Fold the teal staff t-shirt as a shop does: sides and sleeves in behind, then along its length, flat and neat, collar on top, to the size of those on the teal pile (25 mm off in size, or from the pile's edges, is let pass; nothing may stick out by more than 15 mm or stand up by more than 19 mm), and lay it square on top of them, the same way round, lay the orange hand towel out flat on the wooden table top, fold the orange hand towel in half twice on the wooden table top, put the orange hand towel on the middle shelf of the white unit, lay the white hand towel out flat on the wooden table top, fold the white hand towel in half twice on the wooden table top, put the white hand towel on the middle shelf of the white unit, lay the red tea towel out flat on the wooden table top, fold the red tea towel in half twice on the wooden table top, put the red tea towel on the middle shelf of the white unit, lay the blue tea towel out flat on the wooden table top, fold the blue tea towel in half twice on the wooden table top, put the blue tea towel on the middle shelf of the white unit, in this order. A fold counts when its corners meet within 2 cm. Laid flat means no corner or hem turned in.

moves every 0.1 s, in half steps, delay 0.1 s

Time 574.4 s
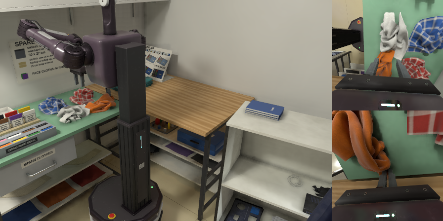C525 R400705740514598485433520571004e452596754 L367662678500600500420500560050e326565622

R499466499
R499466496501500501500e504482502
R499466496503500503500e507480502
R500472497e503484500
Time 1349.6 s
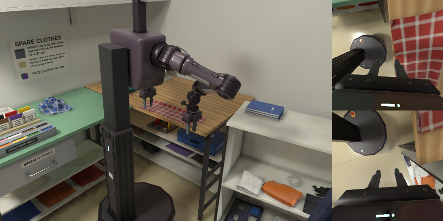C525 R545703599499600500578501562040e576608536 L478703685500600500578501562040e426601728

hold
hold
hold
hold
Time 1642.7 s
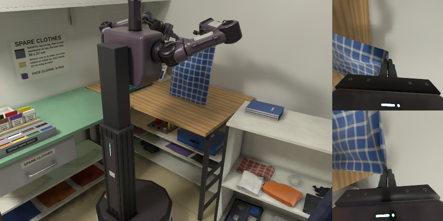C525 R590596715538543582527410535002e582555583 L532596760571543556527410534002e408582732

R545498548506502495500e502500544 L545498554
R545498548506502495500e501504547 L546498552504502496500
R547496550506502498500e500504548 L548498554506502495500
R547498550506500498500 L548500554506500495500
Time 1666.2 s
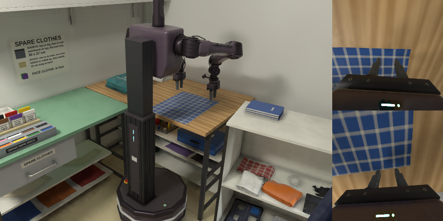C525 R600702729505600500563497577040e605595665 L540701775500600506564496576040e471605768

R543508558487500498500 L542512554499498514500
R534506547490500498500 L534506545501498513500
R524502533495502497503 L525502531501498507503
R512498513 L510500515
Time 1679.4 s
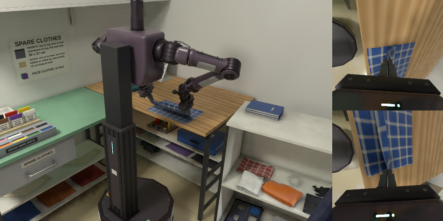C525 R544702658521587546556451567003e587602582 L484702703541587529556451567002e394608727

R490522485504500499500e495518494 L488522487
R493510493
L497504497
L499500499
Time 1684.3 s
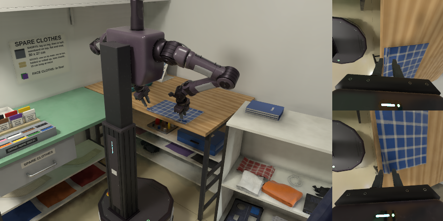C525 R538699649509593535560467573025e583607571 L478699695533593516560466572025e392608726

R511472503487502509500 L499472511487500512500e531492520
R508478503488500508500 L501478510491498511500
R503488500 L498488504
L500496500499500501500
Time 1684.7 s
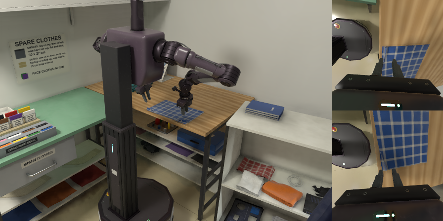C525 R540695650505596528562475575025e585606575 L478695697526596510562475575025e396606729

L499500496
hold
L499500499
hold
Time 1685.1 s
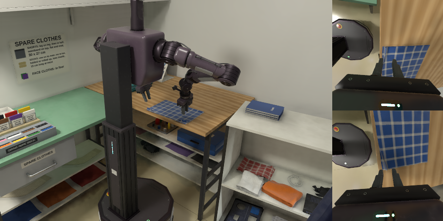C525 R540695650505596527562476575025e585606576 L478695697526596509562476575025e396606729

R501500501
hold
hold
hold
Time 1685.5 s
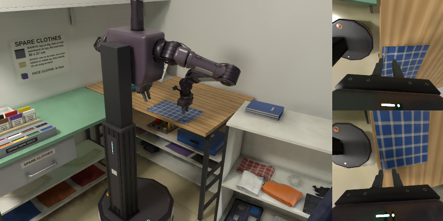C525 R540695650505596527562476575025e585606576 L478695697526596509562476575025e396606729

R508508509493500501497 L505510509498500507497
R516520518487502503490 L513520518495500512490
R522534528478502506500 L521532527492498521500
R527540530471500507484 L524540533489498526490
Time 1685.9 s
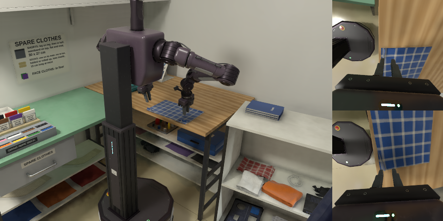C525 R543699654502598518563484576025e586609585 L480699701517598506563484576015e405610731

R521540524468502507500 L517540525488498529500
R512538513471502504500 L509538513490498528500
R504536504483500502500 L504536504493500517500
R499536499 L499536499
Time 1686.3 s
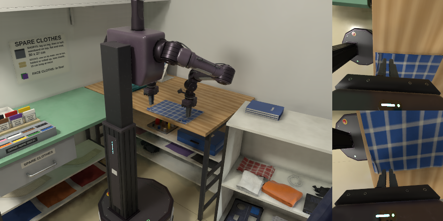C525 R547708658499600498564502577008e584614600 L484708705499600498564502577007e420615733

R496530496 L496530496
R497522497 L497522497
R500514500 L500514500
R500508500 L500508500
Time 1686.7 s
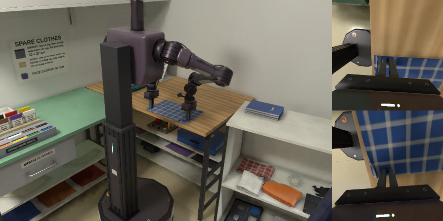C525 R546714658499600498563502577008e583617600 L483714705499600498564502577007e420617732

hold
hold
R499500496500500500507 L497502497501500499508
R496500493500500500514 L495502494501500499515
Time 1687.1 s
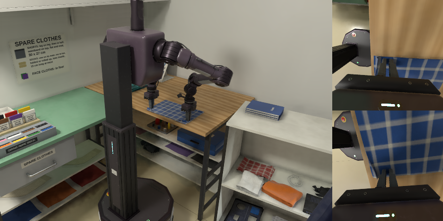C525 R546714658499600498563502577008e583617600 L483714705499600499564502577007e420617732

R495500491501502499500 L493502493
R492500491501502499521 L492500491500498500517
R492500491 L493502493
R495500494500500500519 L493502493500500500507
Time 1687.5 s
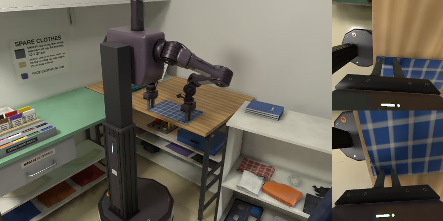C525 R545714656499600499564501577029e583617599 L482714703499600499563501577029e419617731

R496500496e501496501 L492502491
R495500494e501496501 L493502493
Re501498501 L495502494500500500500
hold
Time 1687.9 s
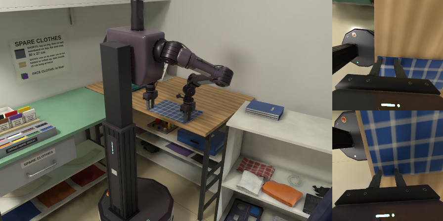C525 R544714655499600499564501577036e583616599 L481714702500600500564501577036e419617731

hold
hold
R499496499 L497498497
R499492499 L497492497
R499482499503500500500 L497482497500500497500
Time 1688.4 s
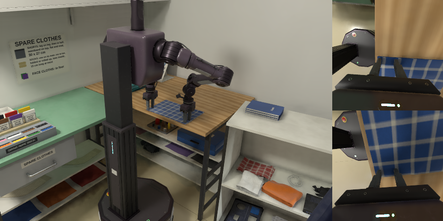C525 R544713655499600499564501577036e583616599 L481713702499600499564501577036e419617731

R499474499507498499500 L497474497502500496500
R496466496514498498500 L496466496505502488500
R492458491521500497500 L495458491507502481500e452472503
R487448485524500497500 L490448485508500476500e438466499
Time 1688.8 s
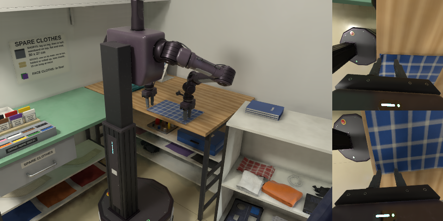C525 R543705654501599511563491577036e585612591 L480705701510599503564491576036e412613732

R484444482524498497500 L487442482507502475500e431464492
R485450484519498497500 L488450484504502480500
R488462489514500498500 L492462488504500486500
R493480495 L496480493
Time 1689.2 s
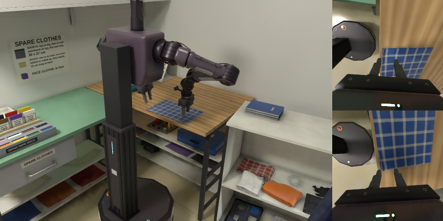C525 R540695651503597524563480575036e585607579 L478695698523597507562480576036e399607730

hold
hold
hold
hold
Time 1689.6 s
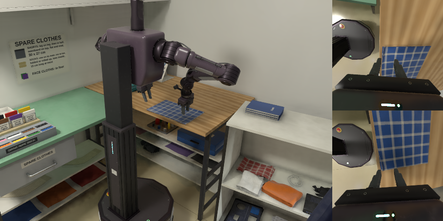C525 R540695651502597524563480575036e585607578 L478695698524597507562480576036e398606730

L497500497501500499500
R499500496
R499500496
L500498500
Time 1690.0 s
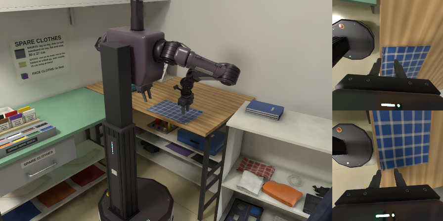C525 R540695651502597524563480575036e585607578 L478695698524597507562479575036e398607730

R499498499
hold
hold
R499512499496500501494 L507512507498500504495
R500524500490500501482 L516524515497500511484
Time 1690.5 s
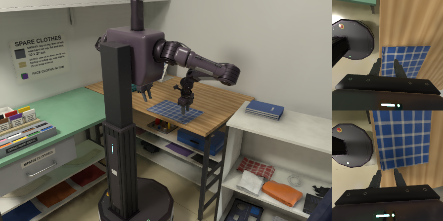C525 R540696651502597523563481575036e585607579 L479696698523597507562480576036e399607730

R501538501483500502500 L526536523495500518500
R503546503477502501472 L528544529493498522474
R501544501476502503500 L523546523493498525500
R499540499476500503486 L515542514493500522490
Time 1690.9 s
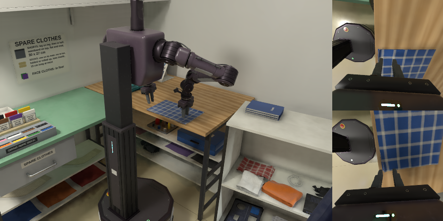C525 R541704651501600510564492577013e585613591 L484704704510600503564492577012e415613733

R497538497484500500500 L504536504496500514500
R497534497494500500500e494510524 L499534499
R497526497 L497528497501500501500
R499518499 L499520499
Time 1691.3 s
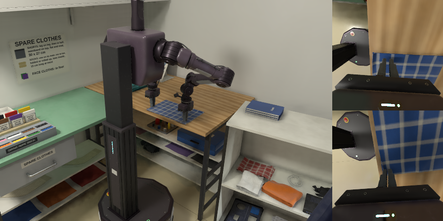C525 R541712651500600500564500577003e583616596 L485712705500600500564500577008e421617732

R499512499 L500512500
R500506500
hold
hold
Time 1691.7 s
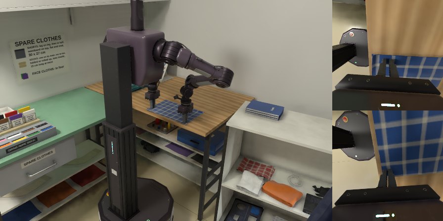C525 R541714651500600500564500577003e583617597 L485714705500600500564500577008e422618732

hold
L499504499
R503504497 L499504496500498500500
R504504496500498500500 L499504490500496500500
R506504492499496499500 L497504484499496499500
R508504491499496499500 L496504480499496499500
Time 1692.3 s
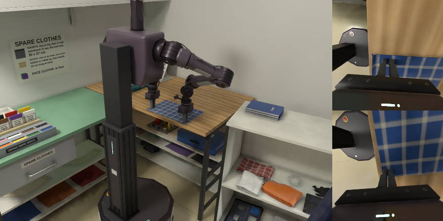C525 R541714651500600500563500578003e583616596 L485714704500600501563500578008e422618731

R509504489500494500500 L496504477500494500500
R509504489500494500500 L497504476499494501500
R511504488500494500500 L496504477499494501500
R511504488 L496504477500494500500
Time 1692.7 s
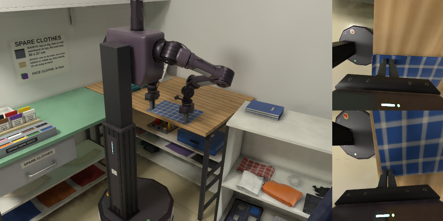C525 R543714650500600500559500581003e584615594 L485714700500600500559500581008e423619731

R509504489499496499500 L496504477500496500500
R508504491499494499500 L497504479499496499500
R508504491 L497504481499496499500
R508504491500498500500 L498504486499496501500
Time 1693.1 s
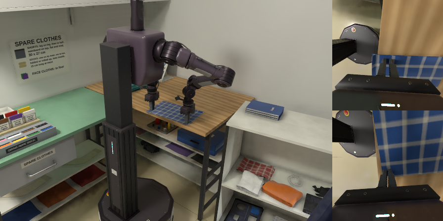C525 R544714648500600500556500583003e584614593 L485714696501600501556499583008e423621730

R505504493500498500500 L498504489
hold
hold
hold
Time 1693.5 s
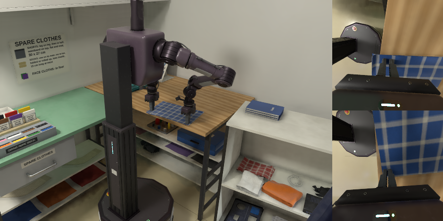C525 R545714648500600500555500583003e584614592 L485714695500600500555500583008e424621730

R502500496 L497500497e501496501
R502494496499500499505 L497494497499500499505e500492503
R500482497501500499500 L497484497500500497500e494490505
R499470499507502499515 L497470497502502493512
R499460499513506499500 L496460496506506486500
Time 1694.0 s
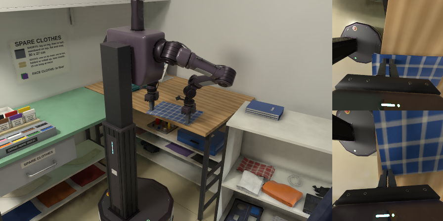C525 R545711648500600502556498583013e585612590 L485711695502600500556498583018e422619731

R497450497520508498517 L493452495507510481513
R496440496524508500500 L489440494507512478500
R496436496524508500506 L486434491508512479505
R497444497520506498500 L488442489508508482500
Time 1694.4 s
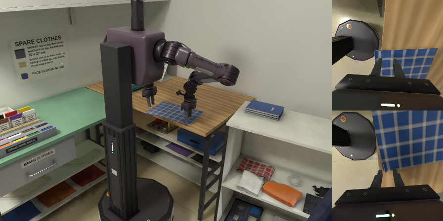C525 R545698647501598519561484578036e585605576 L482698694518598506561485577036e410613732

R499456499513504499500 L491458492505506488500
R500476500507502499500 L495478497502504493500
hold
R499500499 L500500500
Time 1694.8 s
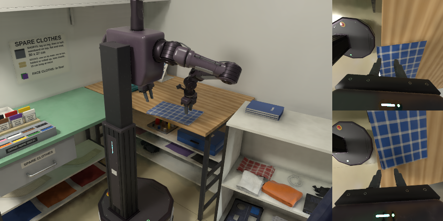C525 R545692647503597525562479575036e585602571 L481692693524597507563479575036e405610731

hold
hold
B499498505
B497495514
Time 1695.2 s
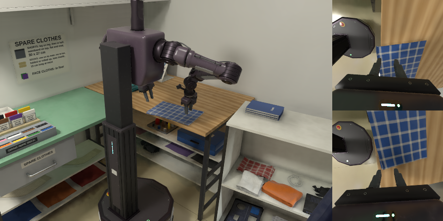C525 R545692647503597525562479576036e585602571 L481692693524597507562479575036e404610731

B495491525
B494487535
B493484544
B491481552
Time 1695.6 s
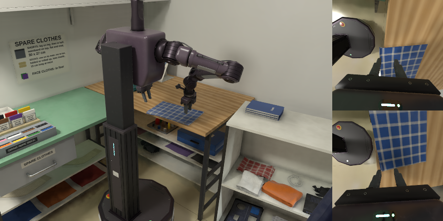C525 R543692650500597525554479582036e591602579 L475692689523597510554479581036e395610719

B489479560
B489476566
B489474571
B488473575
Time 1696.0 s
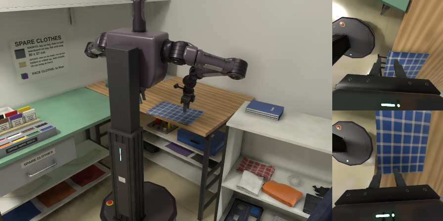C525 R540692656495597524536479591036e601602595 L466692681521597514537479591036e381610694

B487472578
B487471579
B487471579
B488472577
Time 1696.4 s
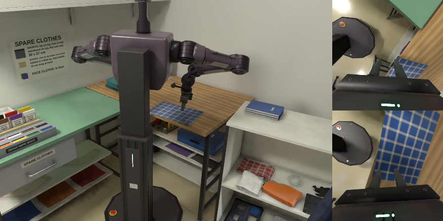C525 R535692661490597523517479596036e608602617 L458692670517597518517479596036e371610660

B488473574
B489475569
B489477564
B490480557
